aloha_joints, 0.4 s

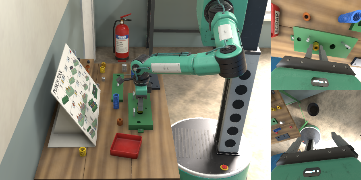R joints 113 54 -92 118 -70 98 -116, 477 -241 336, 0 0 -100, 0 -100 0, 110. L joints 80 90 -99 117 81 -73 34, 410 503 64, 0 -1 -100, 11 -99 0, 22. Torso joints 650. Base. Camera 346 1792 962, 6 -84 -53, -100 -8 2
[1.404, 1.579, -1.733, 2.041, 1.422, -1.274, 0.590, 0.20, 1.970, 0.950, -1.608, 2.055, -1.230, 1.714, -2.016, 1.00, 0.650, 0.000, 0.000, 0.000]

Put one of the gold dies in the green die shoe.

[1.392, 1.572, -1.740, 2.037, 1.413, -1.258, 0.596, 0.00, 1.969, 0.950, -1.608, 2.055, -1.230, 1.714, -2.016, 1.00, 0.650, 0.000, 0.000, -0.001]
